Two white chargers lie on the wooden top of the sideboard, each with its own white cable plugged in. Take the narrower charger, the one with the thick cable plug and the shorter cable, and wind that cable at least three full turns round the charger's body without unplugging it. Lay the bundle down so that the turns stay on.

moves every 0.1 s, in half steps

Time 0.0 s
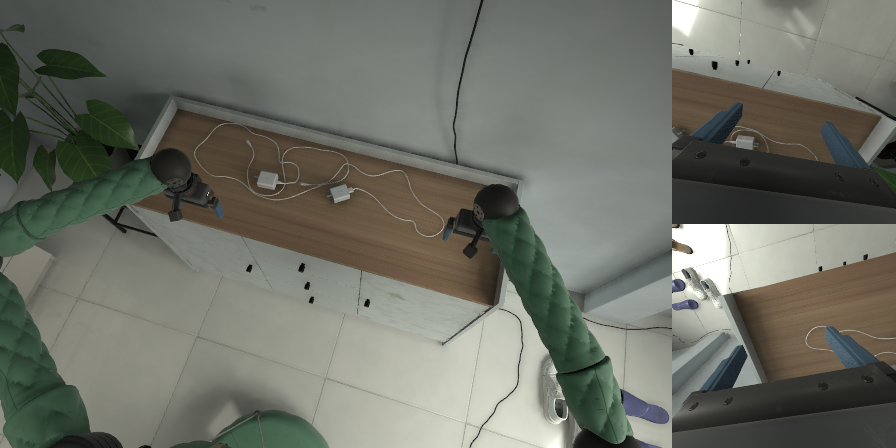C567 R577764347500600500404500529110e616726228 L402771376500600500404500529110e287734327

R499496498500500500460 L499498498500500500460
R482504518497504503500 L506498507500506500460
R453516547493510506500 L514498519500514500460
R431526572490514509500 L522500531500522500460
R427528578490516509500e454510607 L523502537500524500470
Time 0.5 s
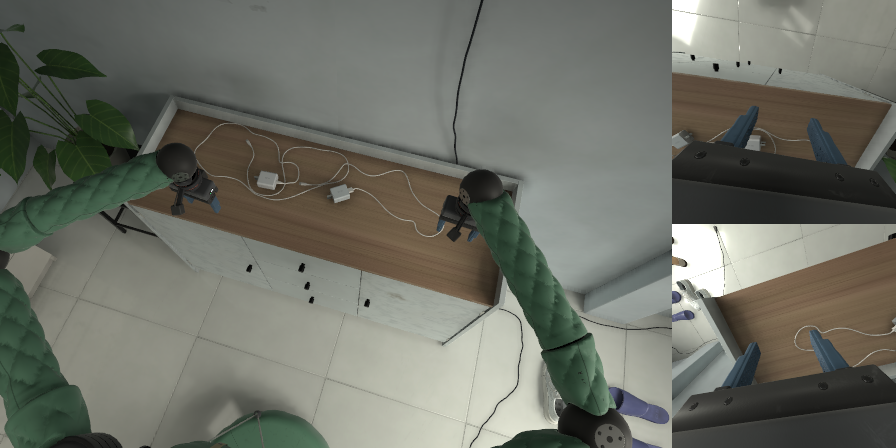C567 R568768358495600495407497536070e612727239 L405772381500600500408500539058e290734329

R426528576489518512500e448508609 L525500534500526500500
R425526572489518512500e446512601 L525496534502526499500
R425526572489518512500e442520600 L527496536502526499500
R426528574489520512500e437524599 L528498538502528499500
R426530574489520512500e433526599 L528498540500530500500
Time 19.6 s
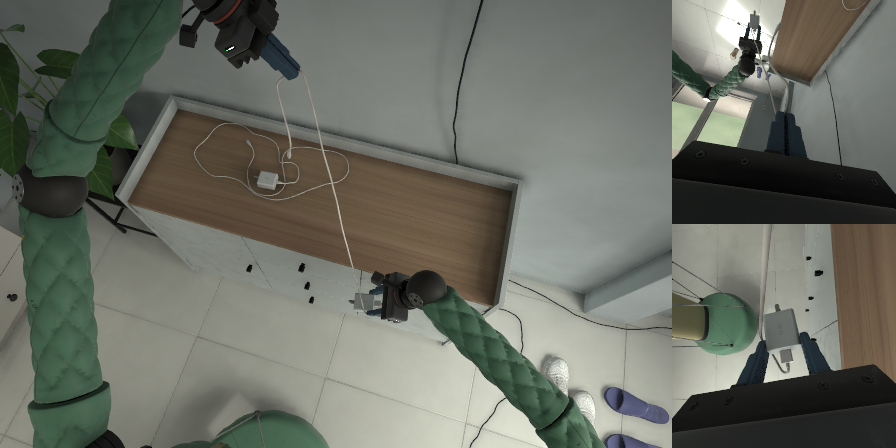C567 R515786313448585507513499599044e620742211 L481641376556582489518501598002e363679342

R467450395500486513500 L532538580e553516510
R468442399500488513500 L529542577e555520511
R471434402500488513500 L526550574e550528513
R475426405500488513500 L525556572e545534512
R479420408500488513500 L520566569e540536515
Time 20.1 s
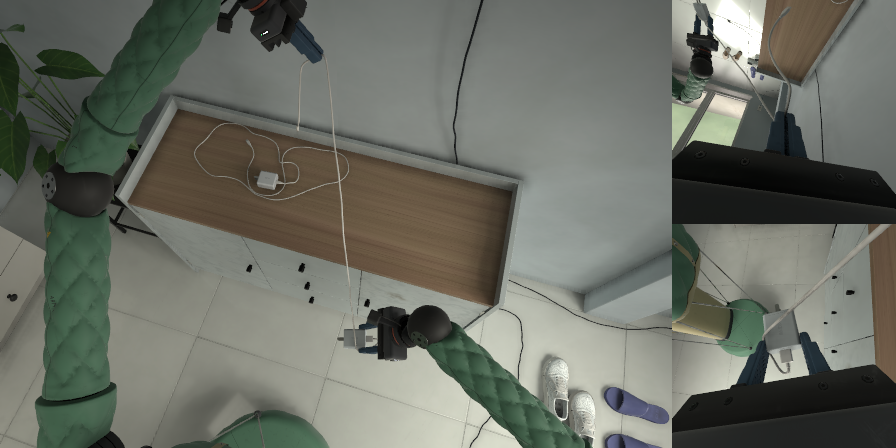C567 R508771288440580501502500600044e623739194 L489654396556582490518500598002e372683345

R483414413500490513500 L517572566e536542515
R488408422500490513500 L512576557e528544517
R489404428500490513500 L509582554e523550516
R494398435498492515500 L504588549e516554518
R495394441498494515500 L502592543e509558518
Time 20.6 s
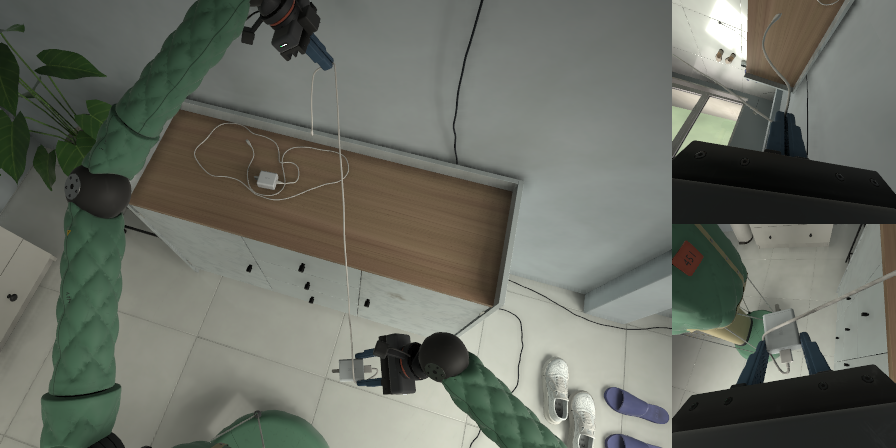C567 R506748269431573497495500600044e623735178 L492676410556582490518500598002e375694349

R498388449498494515500 L500596535e501560518
R500384456500494513500 L498600530e497564518
R504380465498494515500 L492606523e489568518
R507378475498496515500 L490610517e484570517
R508382485498498515500 L488608510e479570514
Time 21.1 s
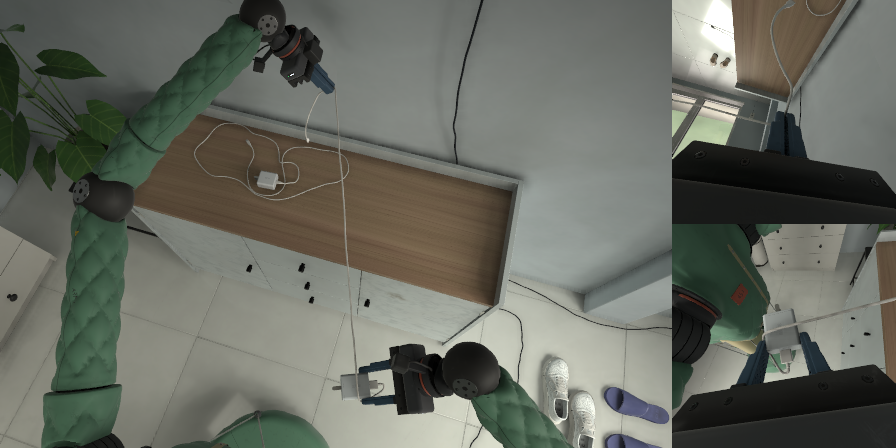C567 R508720261424564493492500600044e622731173 L492704417556582490517500598002e369710353

R510378493500500515500 L486610502e472572512
R509380504498500515500 L483608492e465572508
R512380511498500513500 L481608485e467574508
R512386521500502513500 L480606475e464574504
R517386530500504513500 L482606466e456568500
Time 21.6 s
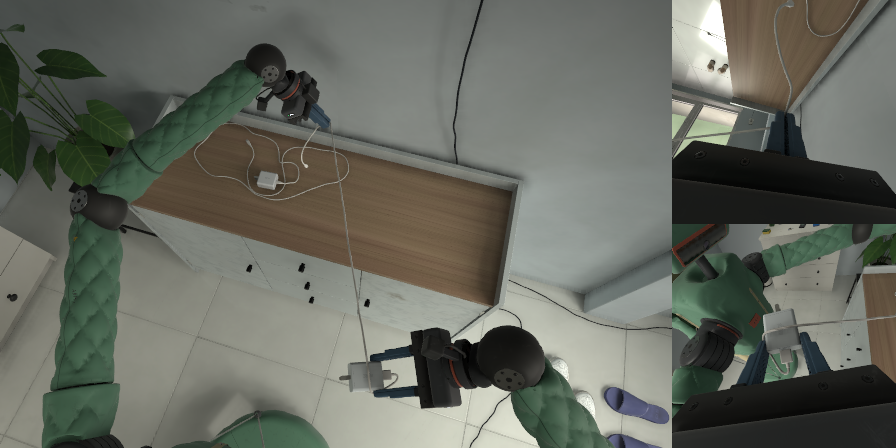C567 R512691264417555494493500600044e622726180 L489732414556582490517500598002e357728355

R518392539500504513500e499480561 L479600458e454562501
R520394546500506513500e498486571 L479596448e455560496
R522402554500508513500 L479592442e454560493
R524404562500508513500 L479586433e454554491
R524412568501510510500 L478580425e453550489
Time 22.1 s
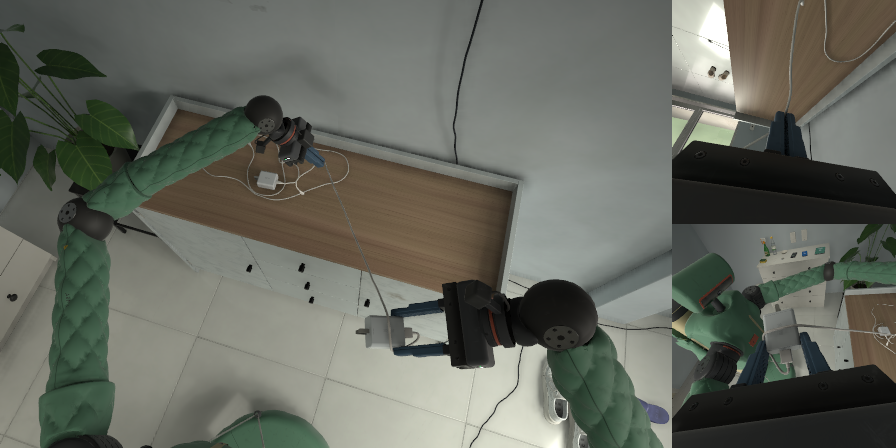C567 R518665278411547499499501600044e621719196 L484757399557582490517500599002e343741354

R524416574500512508500 L480578418e457550488
R522422581502514508500 L485570413e463546488
R519426588502514506500 L487566406e468536489
R516438591501514504500 L490558401e472532489
R518446597501516502500 L491550398e476528490
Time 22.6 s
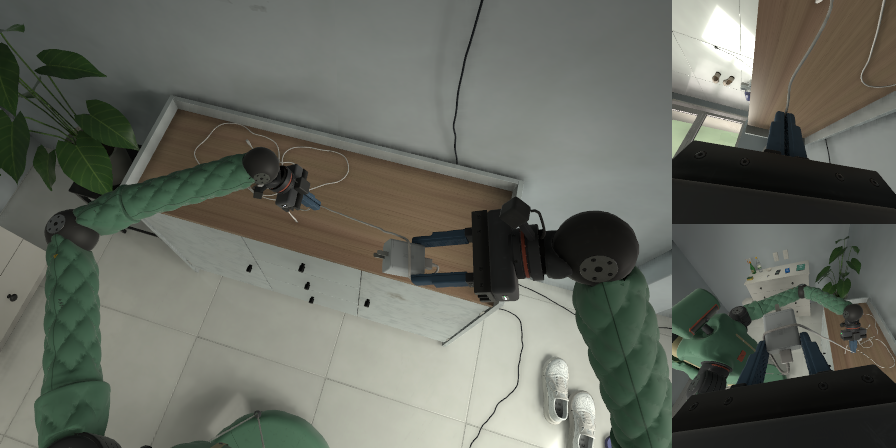C567 R524648300410543509510501599044e617711212 L481774376557582490517500599002e330751350

R519452601502516501500 L491540392e476522490
R522462604502518501500 L488532389
R525472607502518499500 L486522387
R530482610502520499500 L483514384
R528492611501518498500e476482559 L483502384e484504496
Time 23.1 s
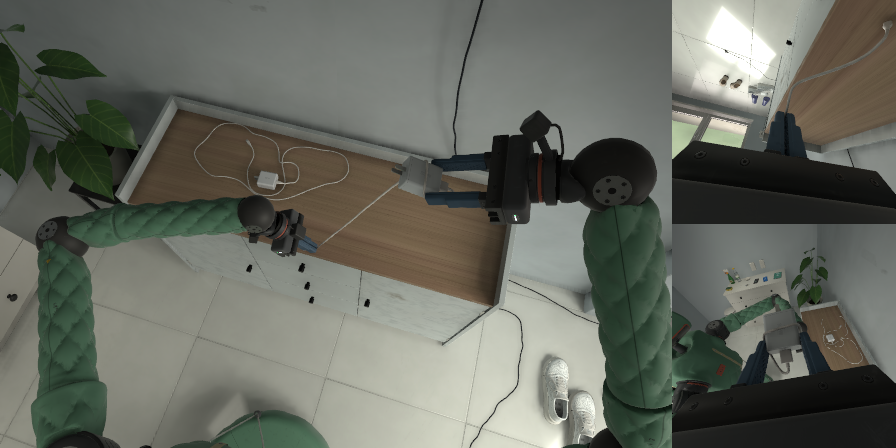C567 R531641327412543522525501597044e611703227 L478781348557582490517500599002e323754347

R524498603501518496500e474480553 L487496391e493498498
R513498567 L493494427
R503498524 L495498470
R501498502502504499500
hold
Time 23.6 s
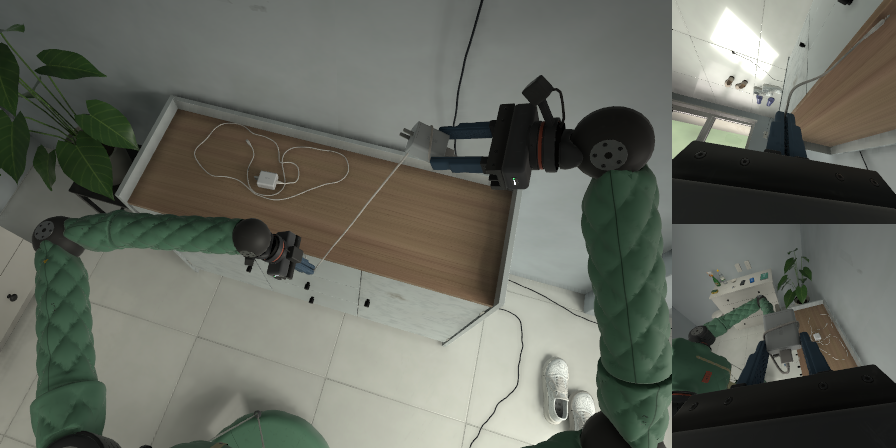C567 R534641339415545528532500595044e608700233 L477781336557582490517500598002e322753347

L498498501
R496496499
hold
hold
hold
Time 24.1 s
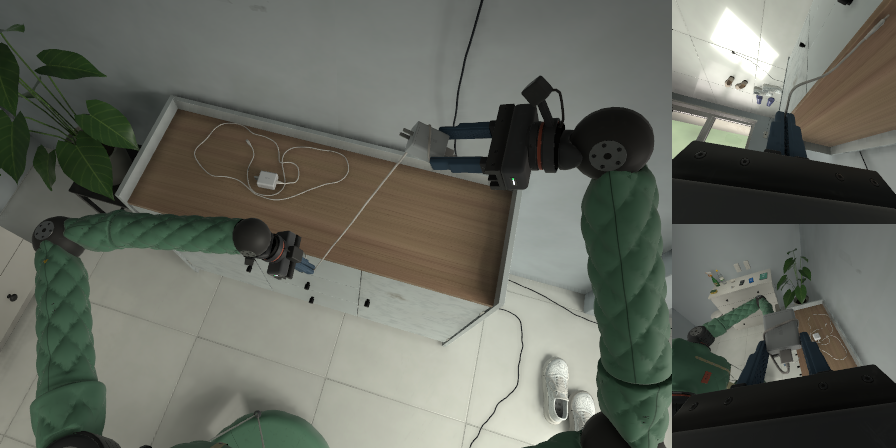C567 R533642339415545528532500595044e608700233 L477781336557582490517500598002e322754346

hold
hold
hold
hold
hold
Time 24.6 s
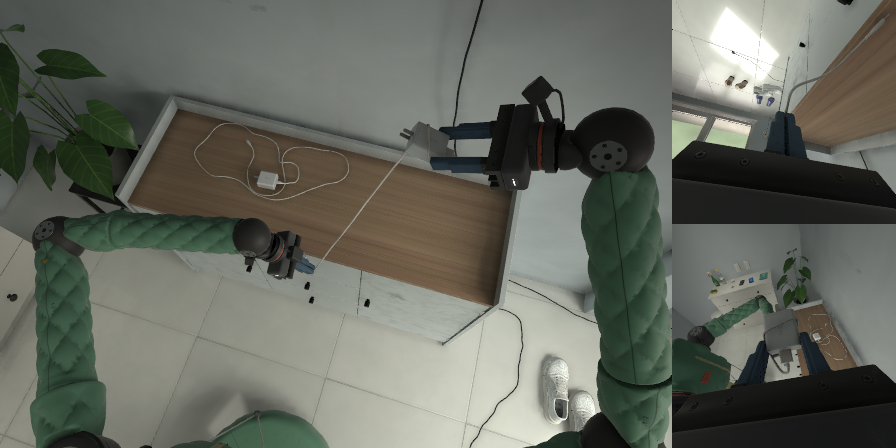C567 R534642339415545528532500595044e608700233 L477781336557582490517500598002e322753347

R510506541499506498500 L492488457
R524518583499514496500 L483476413
R531534606498516494500e476498553 L476462390e499480502
R533542601498518494500e480500545 L475452393e501474504
R536552594498518494500e483506542 L474440397e506466505
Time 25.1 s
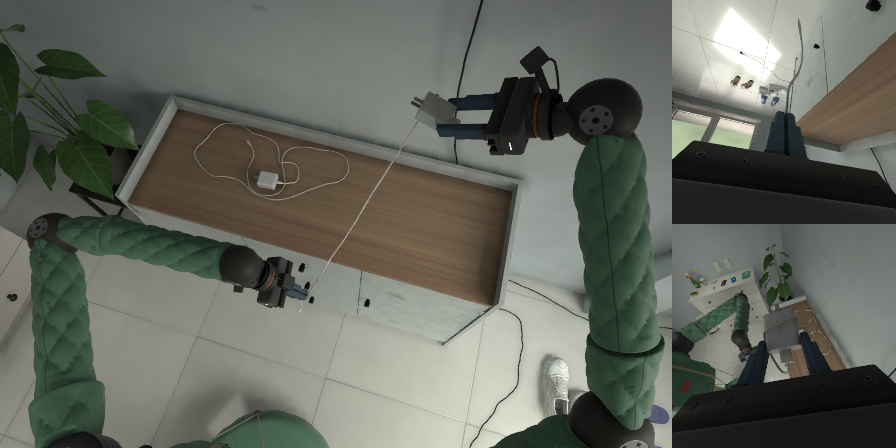C567 R540649360421549536542501591044e604699241 L473773315557582490517500599002e321749347

R535560586498516494500e485514540 L475434405e507464504
R534570582498514492500e486522537 L474424412
R531578578498514492500e487524541 L474416418
R527584571495512491500e488524537 L476408426
R522590560495512491500e491526534 L478406431
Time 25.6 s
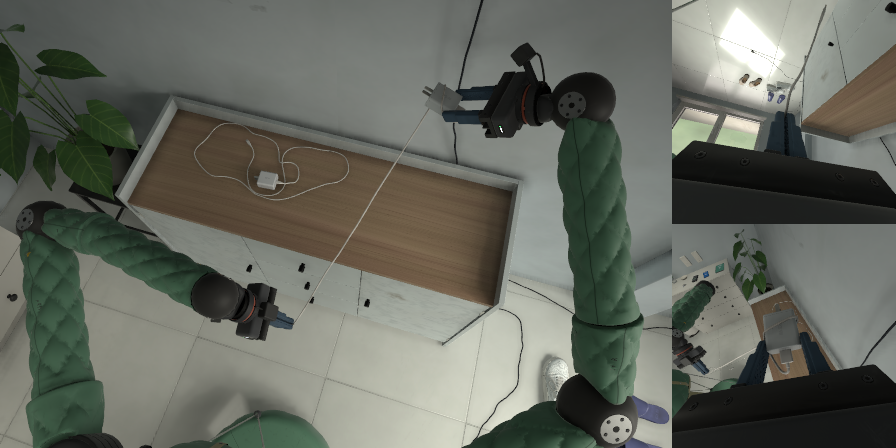C567 R549670380428555543551501586044e602703248 L467753294556582491517500599002e324735348

R521596552495510491500e495528524 L479398442
R519600542495508491500 L480394452
R516602533495506491500 L481390462
R512608528495506491500 L485386469
R508612519495504491500e505540509 L489382478
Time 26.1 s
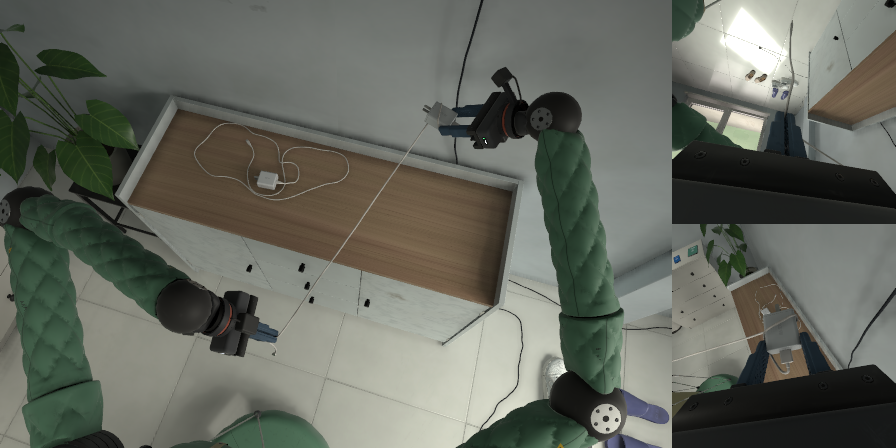C567 R554698390436563544556500583044e603711250 L463725284556582490517500599002e327717347

R501610510495502491500e506538505 L494384485
R492608502496502493500e507540502 L500384494
R485612498496500495500e508550500 L508382500
R479610492499498496500e510552497 L518386505
R473608485499496498500e510552497 L524388512
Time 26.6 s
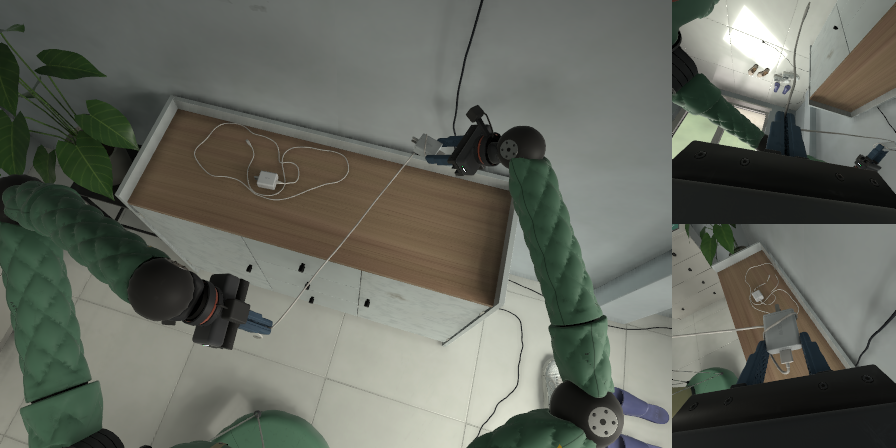C567 R551727390438567541556500583044e607721247 L466696284556582490517500598002e333700345

R466604477499496498500e509546495 L531392520
R458602471499494496500 L537392527
R447594468499492498500 L546402530e554462499
R444586471499492498500 L551412531e556464498
R463552480 L533448522
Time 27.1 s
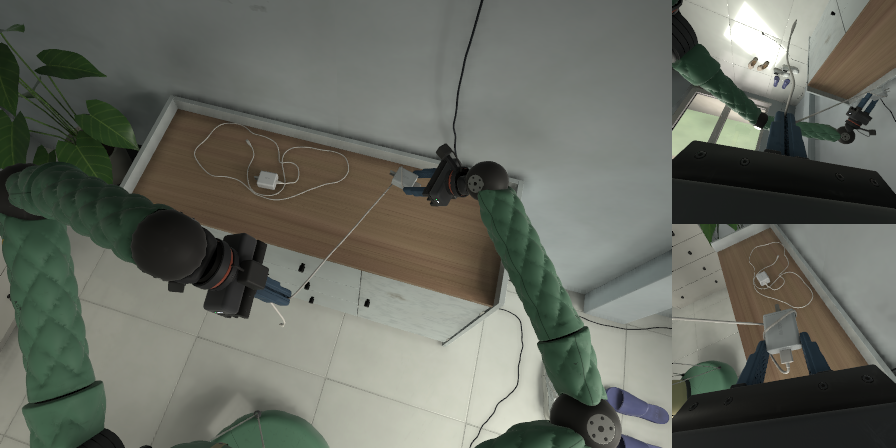C567 R540752383437568537550500586044e610731243 L477672291556582490517501598002e346687344

R481520491500498500500 L513478509
hold
hold
hold
hold
